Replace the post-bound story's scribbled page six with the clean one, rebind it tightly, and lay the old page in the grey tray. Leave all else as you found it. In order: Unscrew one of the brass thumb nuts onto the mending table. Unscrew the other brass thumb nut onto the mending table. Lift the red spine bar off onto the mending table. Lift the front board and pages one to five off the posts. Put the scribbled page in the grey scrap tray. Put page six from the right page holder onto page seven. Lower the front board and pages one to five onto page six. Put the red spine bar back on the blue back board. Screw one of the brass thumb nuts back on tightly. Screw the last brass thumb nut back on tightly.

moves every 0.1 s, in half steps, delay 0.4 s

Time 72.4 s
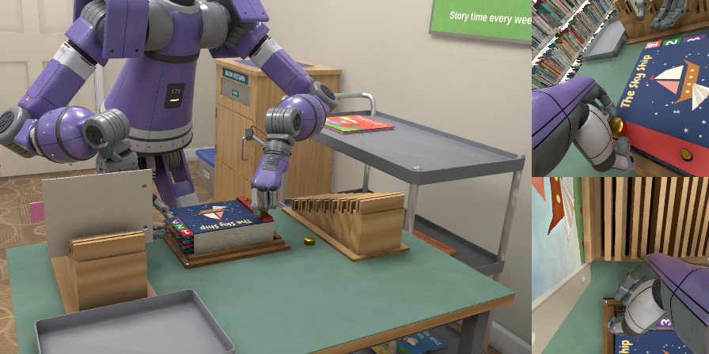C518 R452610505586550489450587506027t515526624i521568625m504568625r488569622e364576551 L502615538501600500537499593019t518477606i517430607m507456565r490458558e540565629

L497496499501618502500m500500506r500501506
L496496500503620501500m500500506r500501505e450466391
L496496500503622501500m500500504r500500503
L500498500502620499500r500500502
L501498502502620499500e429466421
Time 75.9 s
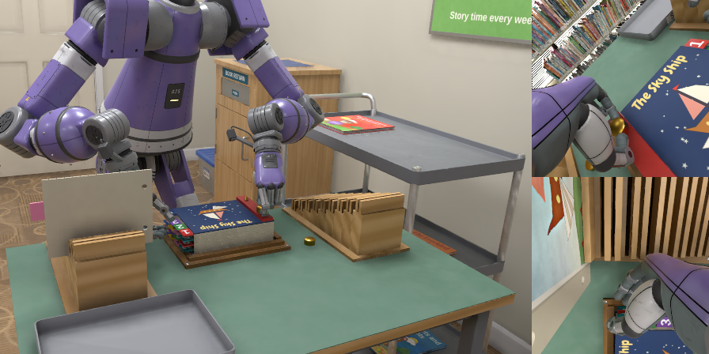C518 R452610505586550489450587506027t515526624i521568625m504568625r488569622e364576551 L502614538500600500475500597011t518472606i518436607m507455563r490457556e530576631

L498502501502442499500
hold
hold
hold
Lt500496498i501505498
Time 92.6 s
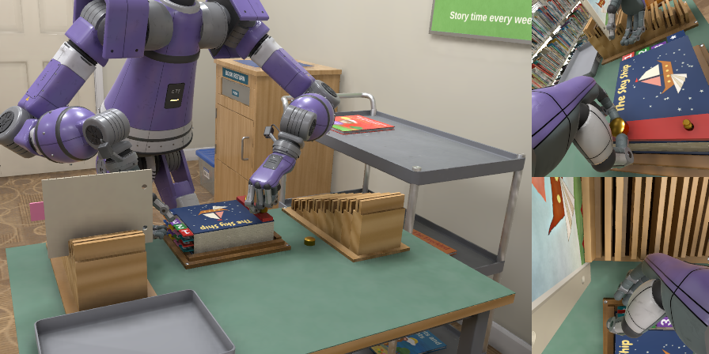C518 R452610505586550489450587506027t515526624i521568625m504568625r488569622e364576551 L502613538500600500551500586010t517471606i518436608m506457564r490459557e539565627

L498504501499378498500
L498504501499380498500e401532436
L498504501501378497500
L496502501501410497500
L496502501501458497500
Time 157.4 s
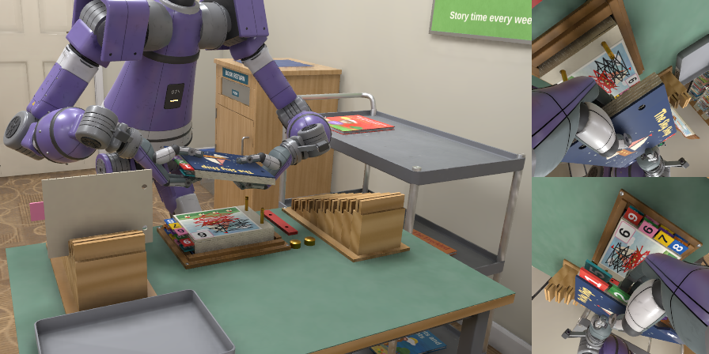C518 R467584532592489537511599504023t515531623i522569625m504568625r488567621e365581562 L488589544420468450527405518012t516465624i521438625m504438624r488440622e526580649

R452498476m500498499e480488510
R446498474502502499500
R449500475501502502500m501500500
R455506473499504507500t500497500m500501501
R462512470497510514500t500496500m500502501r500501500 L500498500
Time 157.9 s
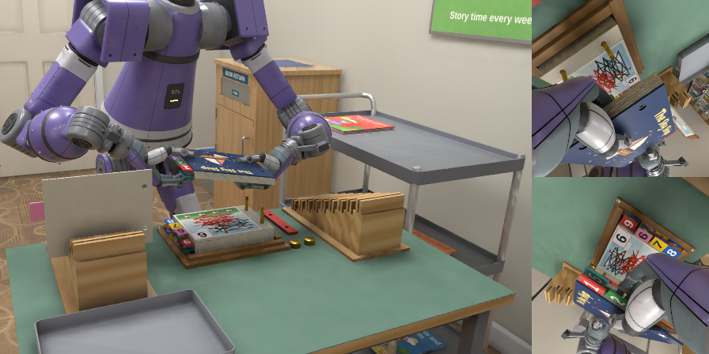C518 R462583530592489537511599504021t515531623i522569626m504566624r488567621e362579563 L488589544420468450527405518012t516465624i521438625m504438624r488440622e526580649

R475518471496514523500t500496501 L510490509t500473488
R487522473494516528500t500497501 L521478520500500500500
R492524475492518529500i499499499m500501500 L532466532
R492524475492518529500 L537458539500500500500
R493526477492518529500 L541456542
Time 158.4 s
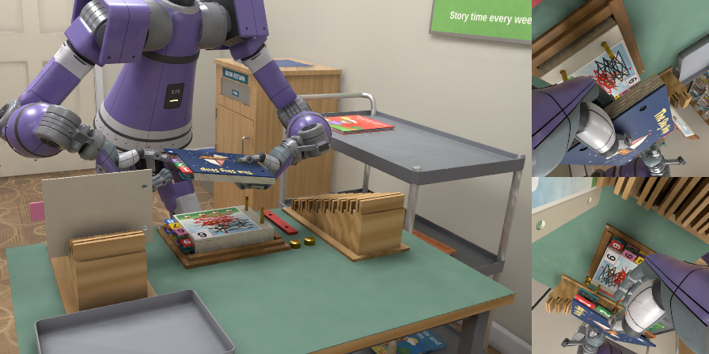C518 R449585522594494533505600503023t515529623i522569626m504566625r488567621e356575564 L488589544420468450527405518012t516465624i521438625m504438624r488440622e526580649

R496530480494520528500 L541456542500502500500
R502538488495522526500 L541456542500502500500
R507548495498524527500 L543454543
R512556502499524524500 L542456541500500500500
R514562507501526523500 L542456539
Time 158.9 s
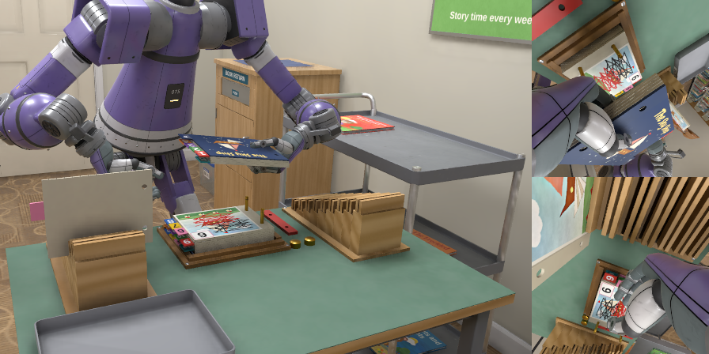C518 R447592515596521517479598498026t515526624i521567625m504567625r488568621e354571560 L497580553419469450526405517012t516465624i521438625m504438624r488440622e531574657

R514556507501522519500 L536462535500500500500
R511544506500518515500 L526470528
R506524504499510509500 L515484516500502500500
hold
R500502500
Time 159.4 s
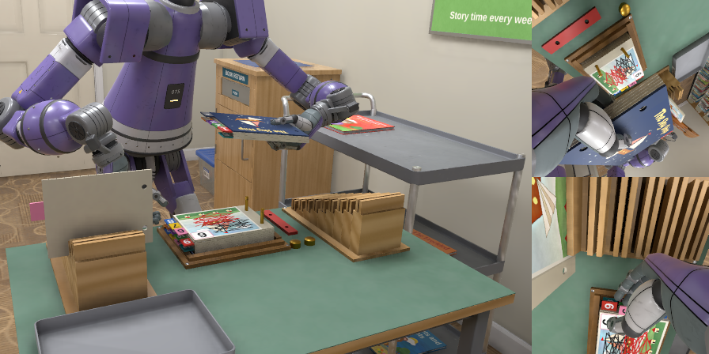C518 R448605512591541499459591502027t515526624i521567625m504568625r488568621e357574558 L507570563419470450525404516012t516465624i521438625m504438624r488440622e536565666

L499498498
hold
hold
hold
hold
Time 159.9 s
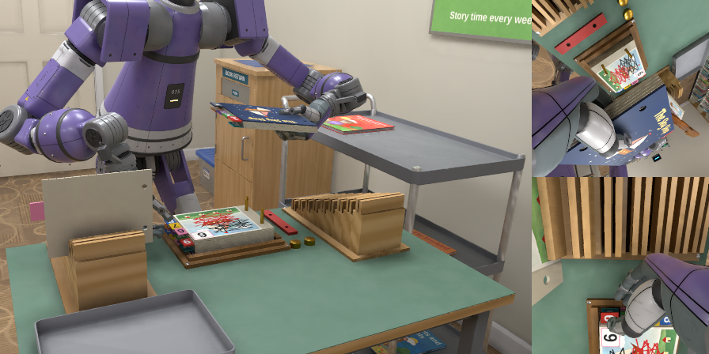C518 R450613513586549489451587507027t515526624i521567625m504568625r488568621e361577559 L512565568418471450524404515012t516465624i521438625m504438624r488440622e538561669

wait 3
Rt500504500i500498500m500497500r500498500
R498504501501500502500t500505500i500496500m500496500r500496500e507508508 Li499517494
R499510503m500496500e512512513 Lt499473488
R501512502t500501499i500499500m500499500r500497500e512512513
R503510503t501511497i500495499m500498499e511510511
R505510502t500501500i500498500m500499500e512510508
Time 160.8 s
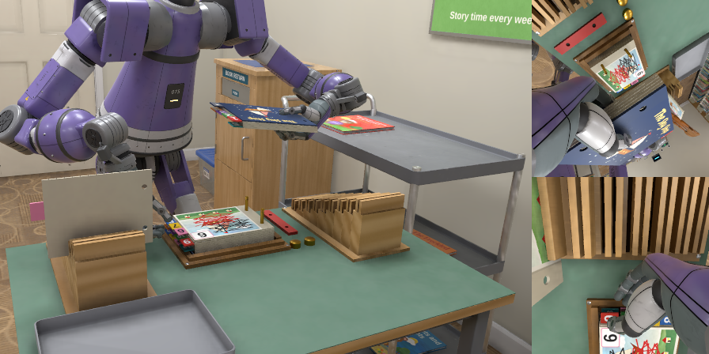C518 R450613513586549489451587507025t515527624i521567625m504567625r488568621e361577559 L512565568418471450524404515012t516465624i521438625m504438624r488440622e538561669

R507510501t501508498i500496499m500498500e512510508 Lm501508497
R507510501t501516494i500491497m500495498e511510506
R508506503t499496501i500501501m500500501
R509506505t499491503m500501501
R508506503
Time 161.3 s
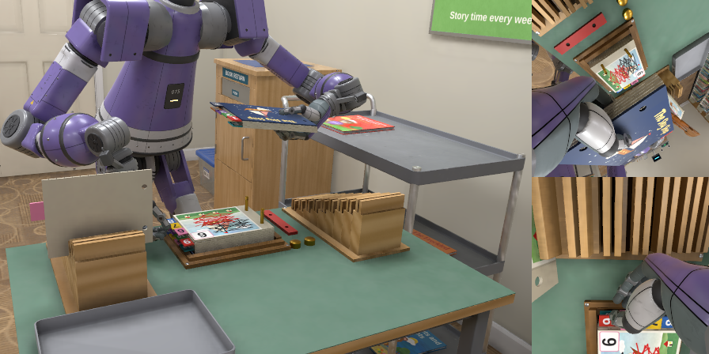C518 R450616514586550489450587507012t516535623i521561625m504563625r488563621e363580562 L512565568418471450524404515012t516465624i521438625m504438624r488440622e538561669

R508506503
R510504504
R509504505
R506502504
R505502502
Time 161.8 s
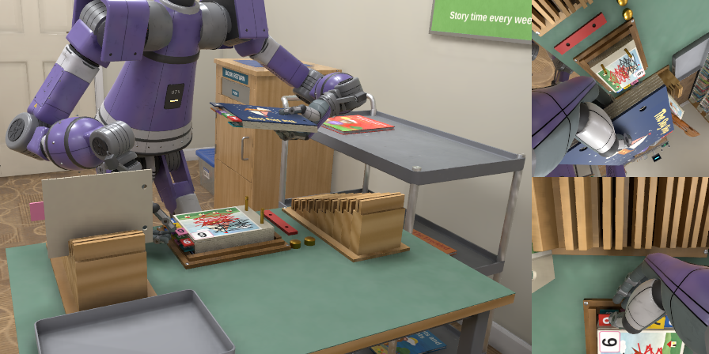C518 R452618515586550489451587507014t515533624i521562625m504562625r488563621e366582563 L512565568418471450524404515012t516465624i521438625m505438624r488440622e538562669

R505504502
R505504502
R503504503e513508510
R504504505r500500501e517512517
R504502505e518512519
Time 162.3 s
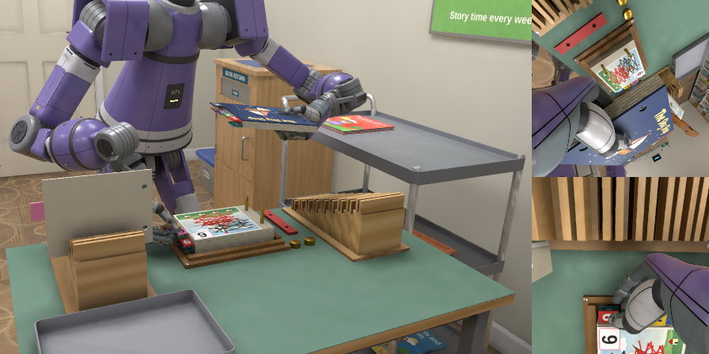C518 R454619516586550489451587507015t515532625i521562626m504562625r488563621e367583564 L512565568418471450524404515012t516465624i521438625m505438624r488440622e538562669

R505500507r499502502e512508514
R507498508499502498500
R507496508500502494500r499503502
R505494507499500492500r499504502
R503492503499500492500r499504501
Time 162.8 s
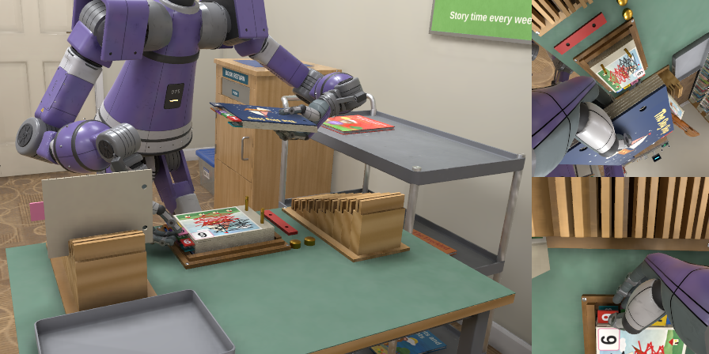C518 R455619516586550489450587507016t515531625i521562626m504562625r488561621e370585566 L512565568418471450524404515012t516465624i521438625m505438624r488440622e538561669

R503492501499500492500r499504500
R503490501499498492500
R503490503499494492500r500501500
R503490503499488492500r501498500
R503492503500486494500
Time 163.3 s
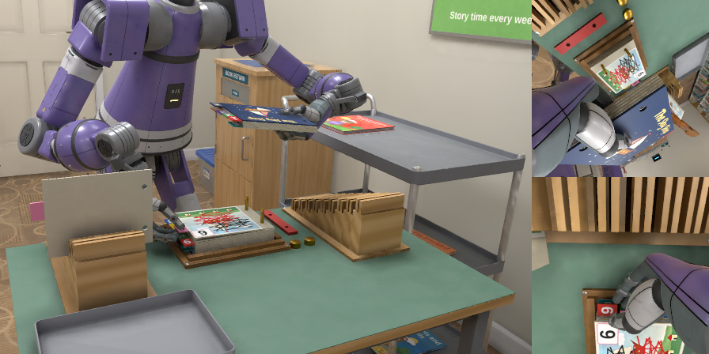C518 R456617517588545489455589506016t515531625i521562626m504562625r487564622e370585569 L512565568418471450524404515012t516465624i521438625m505438624r488440622e538561669

R502496506500486494500r501497499
R501498508500486494500
R500498511500486496500
R502500510500484496500
R502500510501482493500r499501500
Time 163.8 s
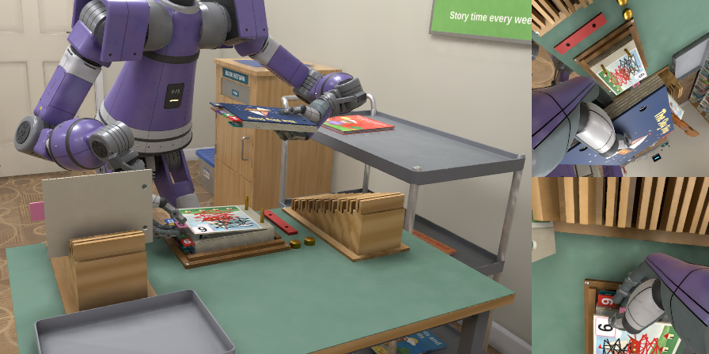C518 R457615518592539496461592502016t515531625i521562626m504562625r487564622e368584569 L512565568418471450524404515012t516465624i521438625m505438624r488440622e538561669

R504500509501482493500 Lr501504499
R503500507501480493500 Lt500473488
R504502505501476491500r499503501
R504502500502472488500r499504501 Lr500505498
R504500500503474490500
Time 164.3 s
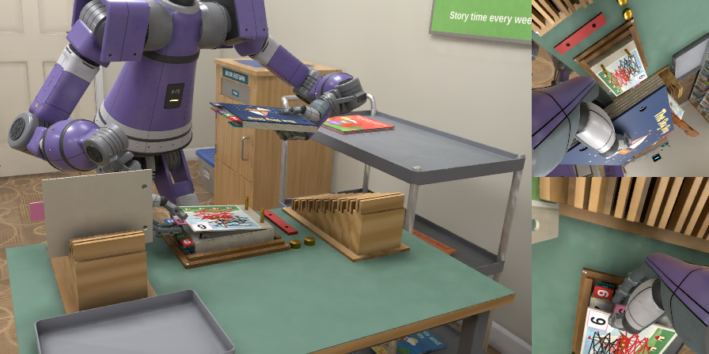C518 R458614521593534510466594497016t515531625i521562626m504562625r488560621e365582567 L512565568418471450524404515012t516465624i521438625m505438624r488440622e538561669

R504500499503478490500r500505502
Rr500505502
R500500500499496498500
Rr500505501
hold
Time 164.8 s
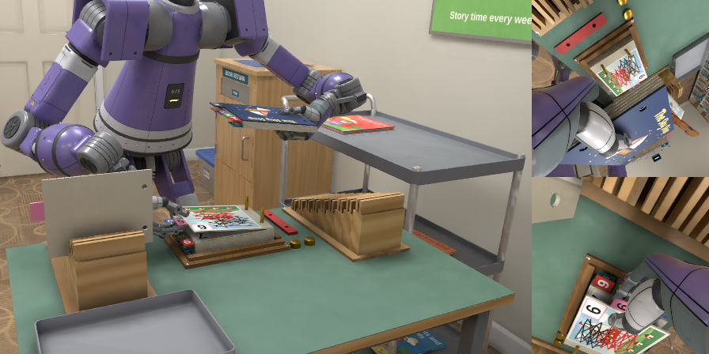C518 R459614523591526532475597492016t515531625i521562626m504562625r487561621e365580561 L512565568418471450524404515012t516465624i521438625m505438624r488440622e538561669

R500502500500500500500r500505501
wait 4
Rt500506500i500494500m500495500r500496500
Rr500495500
Rt500506500i500494500m500495500r500495500
Rt500506500i500493500m500495500r500494500
Rt500505500i500493500m500495500r500495500
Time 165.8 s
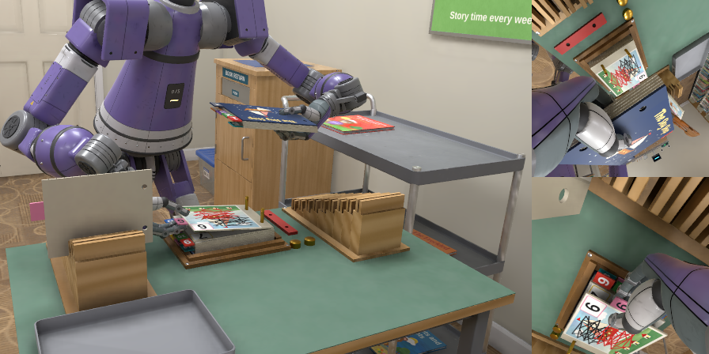C518 R459614523590524536477597492016t515531625i521562626m504562625r488562622e365580559 L512565568418471450524404515012t516465624i521438625m505438624r488440622e538561669

Rt500505500m500495500r500494500
Rt500506498i500495498m500499499r500493500
Rt501515494i500492497m500498498
Rt502523490i499489495m500496497
Rt503525489i499489495m500495497r500496498
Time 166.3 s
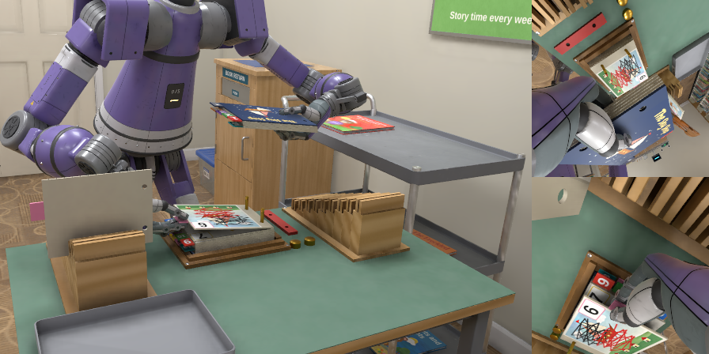C518 R459614523590525535477597492001t515539625i521554627m504555626r488554622e365580559 L512565568418471450524404515012t516465624i521438625m505438624r488440622e538561669

Ri499489495
Rt503524490i499489495m501497498
Rm501497499
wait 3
R500500500502500495500
R500500500508500482500
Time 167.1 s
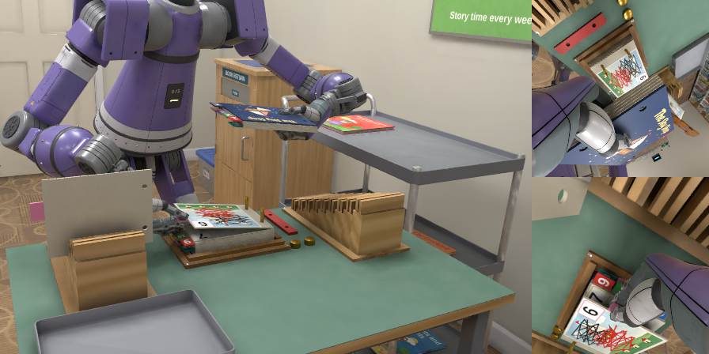C518 R459614523590524535477597492000t515539625i521551626m504553624r487549622e365580559 L512565568418471450524404515012t516465624i521438625m505438624r488440622e538561669

R500502500511500474500
R500500500511500470500
R500498500511500470500
R500496500510500472500
R500496500508500477500i499491496m500499499r502495498
Lr501505499
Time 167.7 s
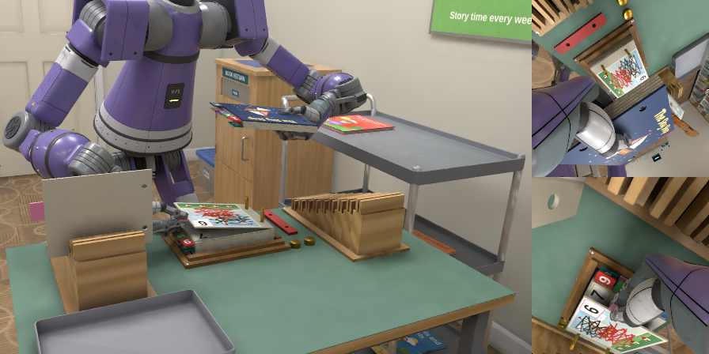C518 R459614523592515536486599495000t515539625i521551626m504552624r486549622e365581562 L512565568418471450524404515012t516465624i521438625m505438624r488440622e538561669

R497498499
hold
hold
Ri498488495m500497499r501496498
R500498500502500495500
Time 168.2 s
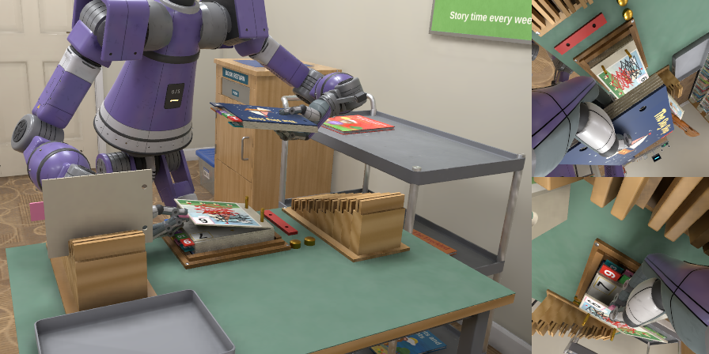C518 R459612523593490537509599504000t515538625i521550626m504552624r487549622e367583566 L512565568418471450524404515012t516465624i521438625m505438624r488440622e538561669

R500494500506500487500 Lr501506498
R498492501507500484500
R498492501506500487500
R501490502 Lr500505498
R501490502505500496500
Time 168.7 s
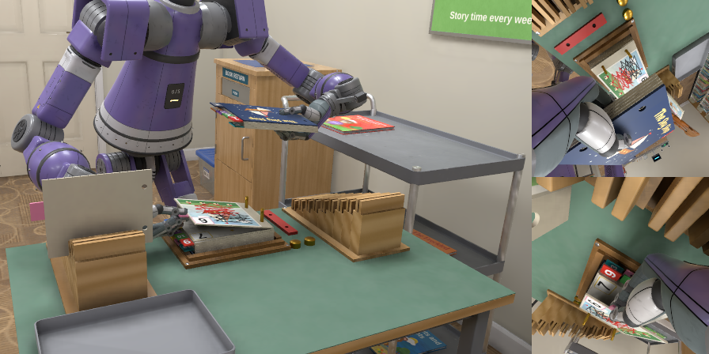C518 R459612523592489536510599504000t515538625i519551626m504552624r488549623e368583566 L512565568418471450524404515012t516465624i521438625m505438624r488440622e538561669

R498488501503500497500
R498488501
R500488500502502499500
R500488500503502501500
R498488501503500501500
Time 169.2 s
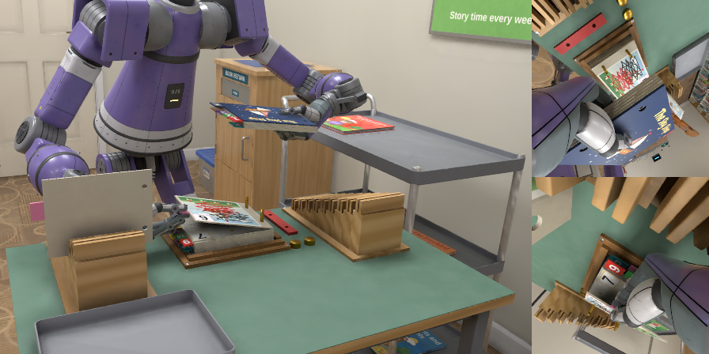C518 R459610523591481536518598507000t515538625i519553626m504553625r487551623e369584566 L512565568418471450524404515012t516465624i521438625m505438624r488440622e538561669

R498488501501500502500
R500488500501500502500
R500490500501500502500
hold
R498496501
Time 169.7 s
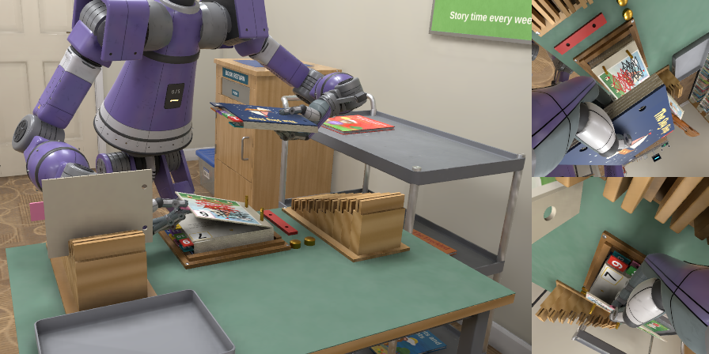C518 R459607523592483536516599506001t515538625i519553626m504554625r487551623e368583566 L512565568418471450524404515012t516465624i521438625m505438624r488440622e538561669

hold
hold
hold
R494506502506502489500
R493516503510502483500
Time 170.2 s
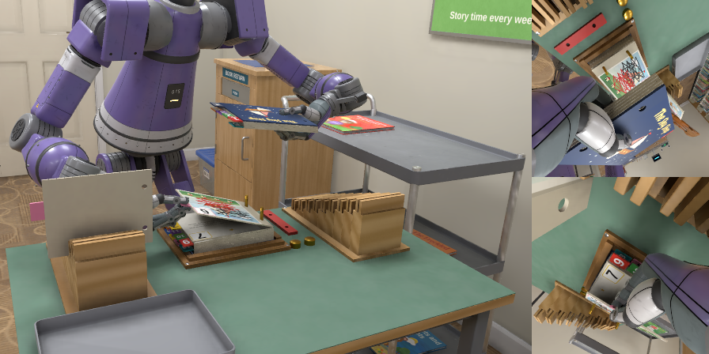C518 R460605523592486537513599505001t515538625i519553626m504554625r487551623e367582565 L512565568418471450525404515012t516465624i521438625m505438624r488440622e538561669

R493518503509502485500
R495516504
R495514504
R494512502
R496504500
R500498500
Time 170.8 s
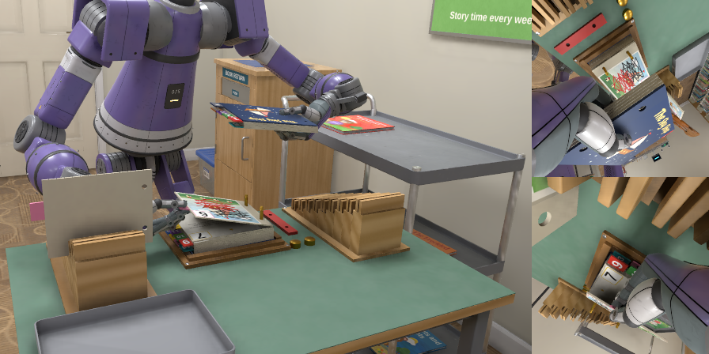C518 R459608523591479536520598508001t515537625i519553626m504554625r487551623e368584567 L512565568418471450525404515012t516465624i521438625m505438624r488440622e538561669

R501494502
R501494502
R500494504
R499494507
R496494506
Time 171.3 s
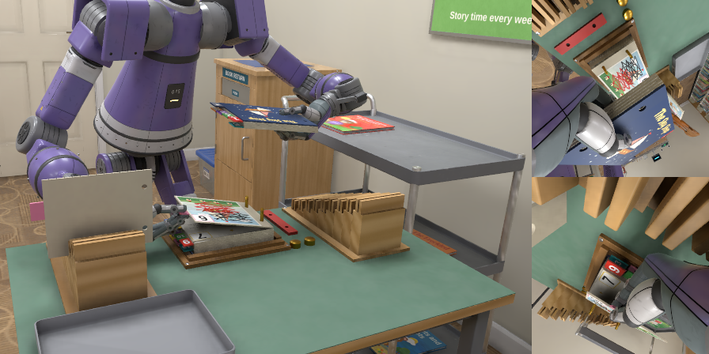C518 R459610523591478535521597508001t515538625i519553626m504554625r487551623e369584567 L512565568418471450524404515012t516465624i521438625m505438624r488440622e538561669

R493494505
R493494503
R494494500
R497494499
R500494500
